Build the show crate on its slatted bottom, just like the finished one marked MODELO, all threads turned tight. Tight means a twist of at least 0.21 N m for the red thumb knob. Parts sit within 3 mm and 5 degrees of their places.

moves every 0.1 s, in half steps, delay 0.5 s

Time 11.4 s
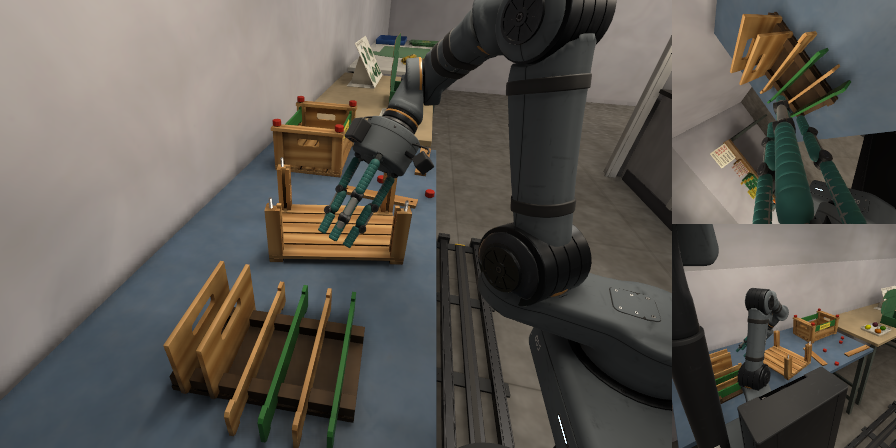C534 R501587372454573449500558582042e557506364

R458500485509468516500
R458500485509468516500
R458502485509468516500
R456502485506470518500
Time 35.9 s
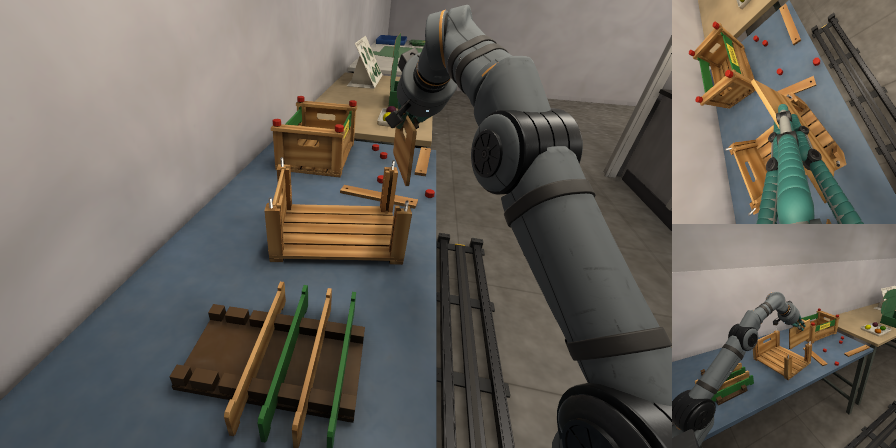C534 R543566453499568573600500501013e553537345

R498522498499502504500
R499542496497504505500
R498544498
R500536498
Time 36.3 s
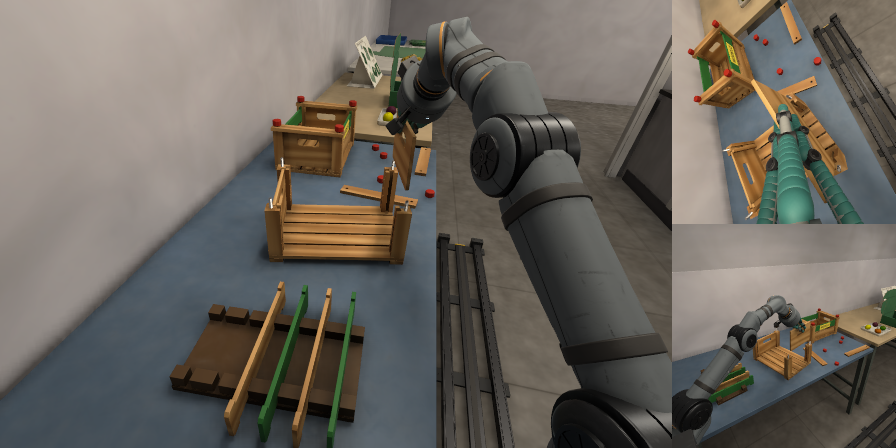C534 R543569454499568573600500502013e553538344

R502528498
R500520498
R500518498
R498516500
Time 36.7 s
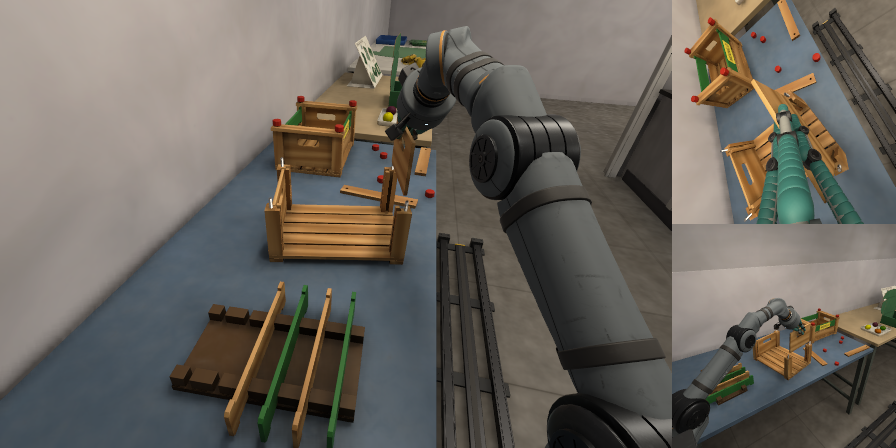C534 R542575453498569573600502500013e551539343

R500510500
R500502500
hold
hold
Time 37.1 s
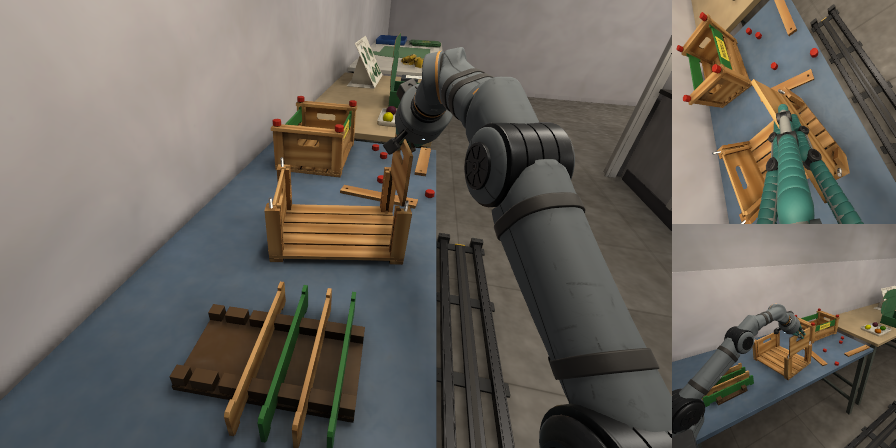C534 R543581453498569572600502500013e550540342

R500524500
R500548500
R500564500e491530494
R500564498e491534494
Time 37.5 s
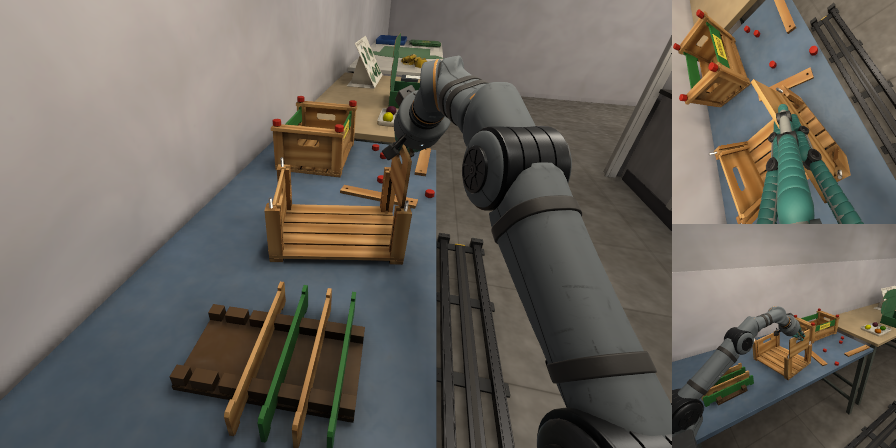C534 R543583453499569572600502500013e550541342

R500566498
R500566498
R500562500
R500554498
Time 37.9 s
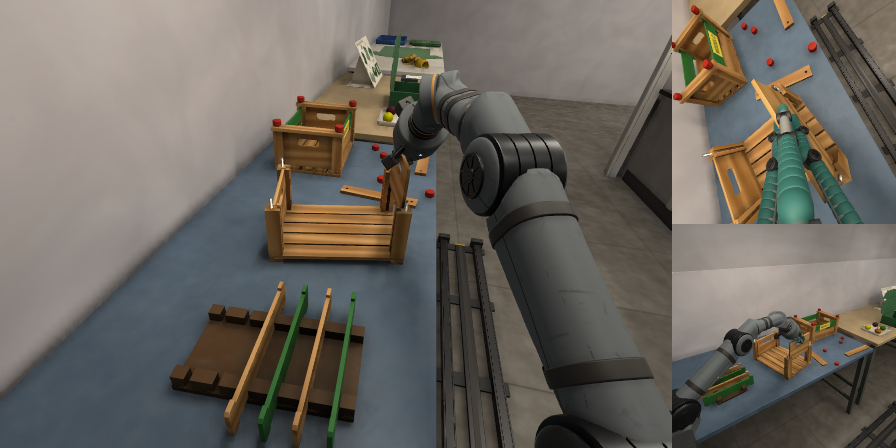C534 R543590453498569573600502500013e550543341

R500538498502500500500
R500526500
R500512500
hold
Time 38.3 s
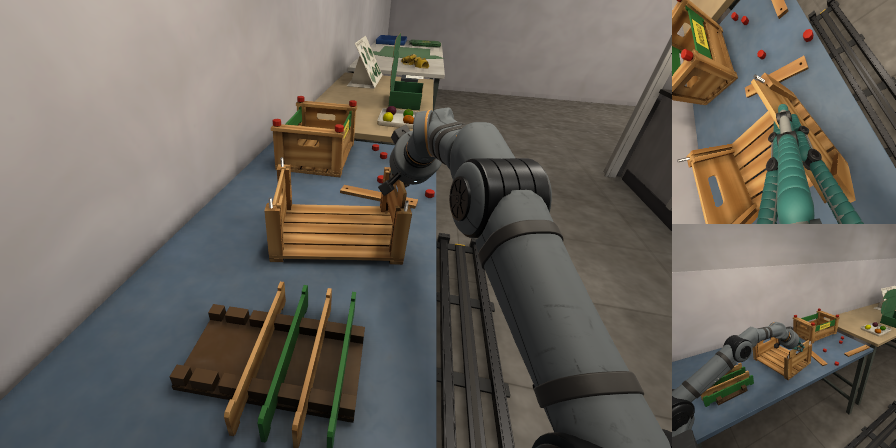C534 R543604453498569573600502500013e548550341

hold
R513498499
R525498499
R539498500
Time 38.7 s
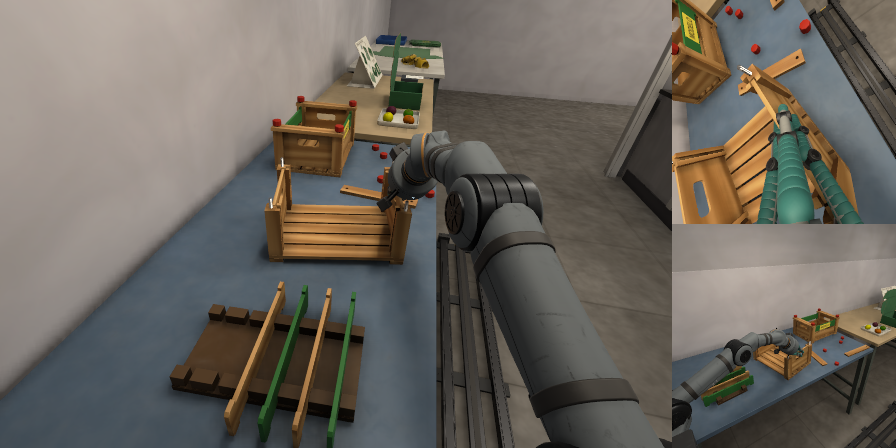C534 R543612453498568573600502500013e548555341

R549498502
R547498502
R539498500
R524498501
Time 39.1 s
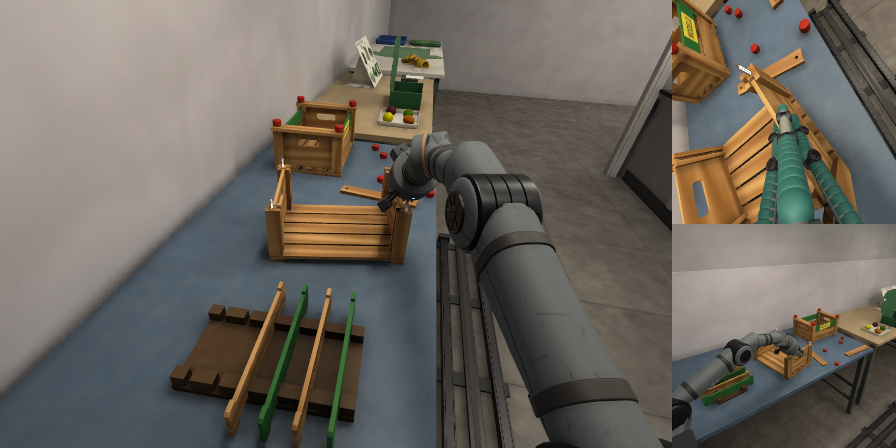C534 R544612453498568573600502500013e548554340

R514498501
R506498501500502500500
hold
hold
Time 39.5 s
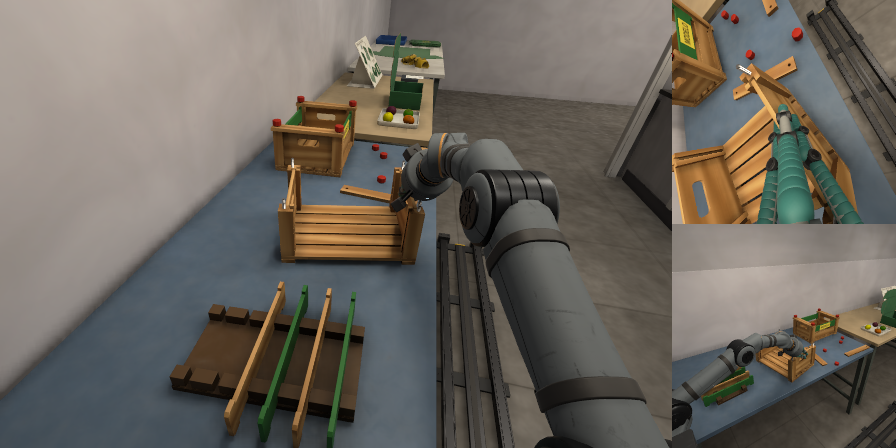C534 R551612453498568573600502501013e552553341

R504498501500502500517
hold
hold
hold
hold
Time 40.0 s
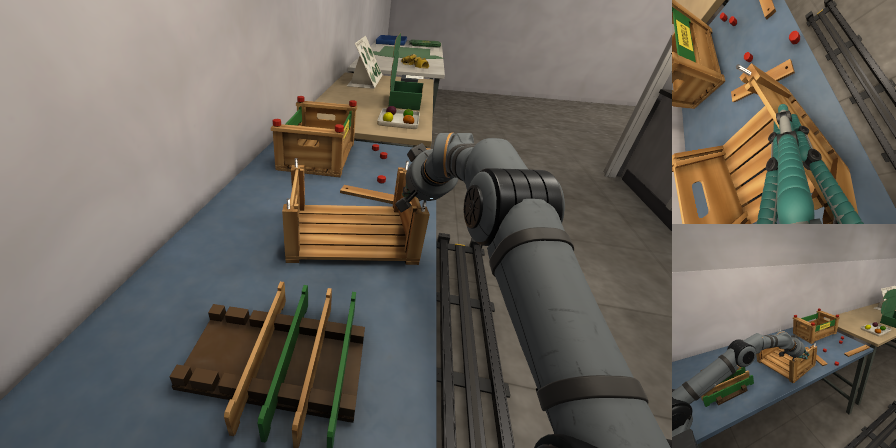C534 R552612453498568573600502501013e553553341

hold
R500496498500500500509
R500470498
R495442495
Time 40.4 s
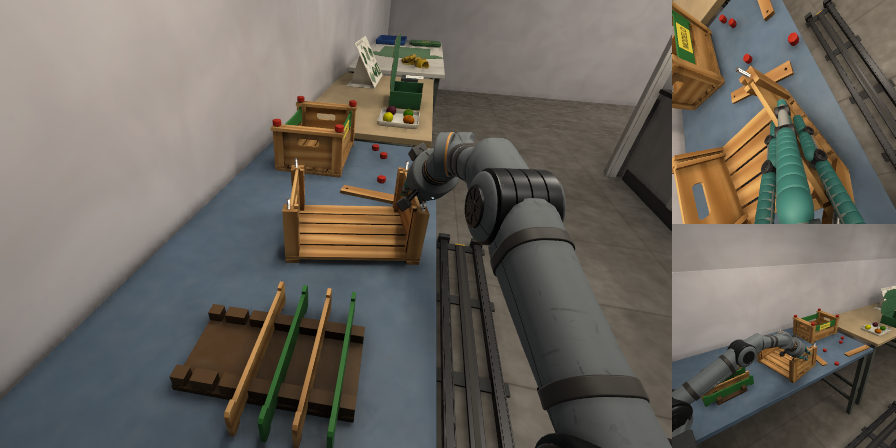C534 R553612453499568573600502500031e553553341

R482426480498502500500
R468426460
R448446438498504500500
R436472425
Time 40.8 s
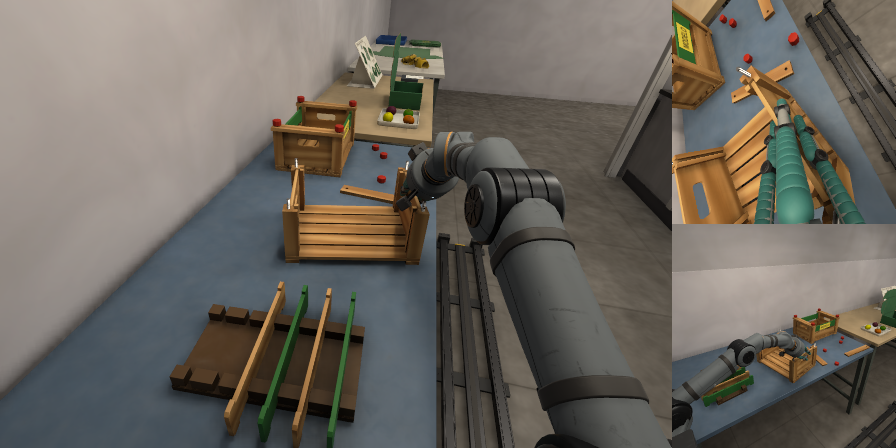C534 R553609453499568573600502500037e553552340

R431492420498504500500
R434506418496504499500
R432516418497504497500
R432520418497506497500
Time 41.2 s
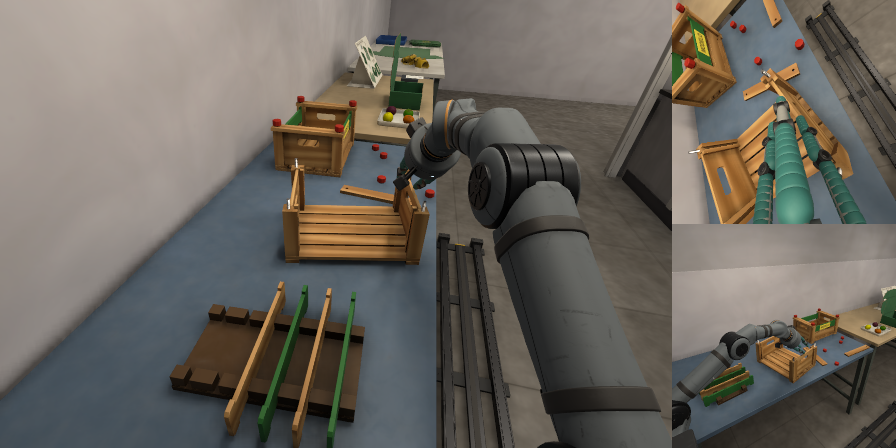C534 R546595445500569573600502498040e548541332

R432522418
R434524418498504500500
R432524418496504499500
R432524418496504499500
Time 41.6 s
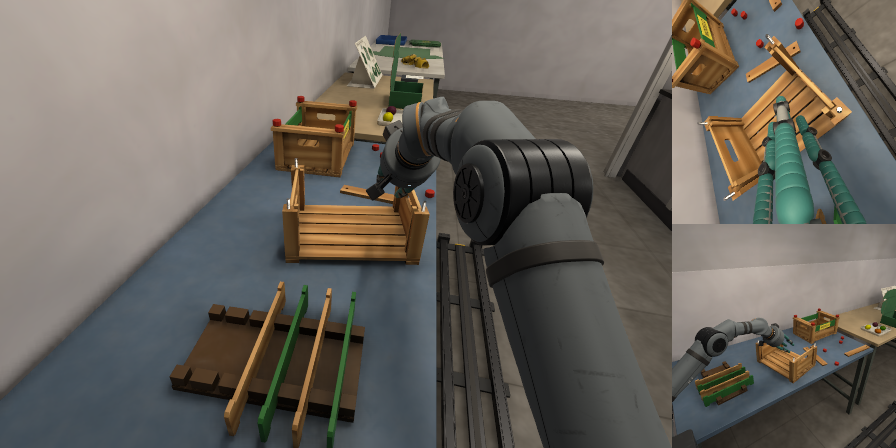C534 R532595427501569572600502496040e538536316

R431524420496504499500
R432524418496506499500
R432522418
R434522418498504498500
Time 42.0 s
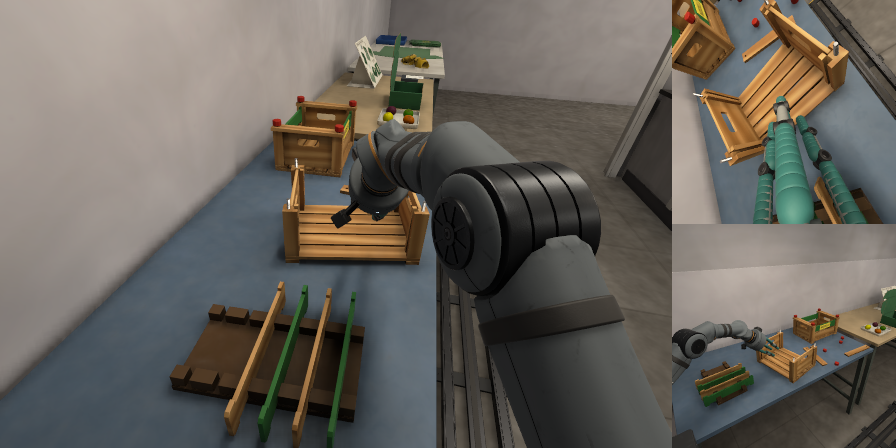C534 R517599409504570571600502494040e530535301

R434522418498504500500
R433522420498504500500
R433522420496504499500
R431524420e463520455
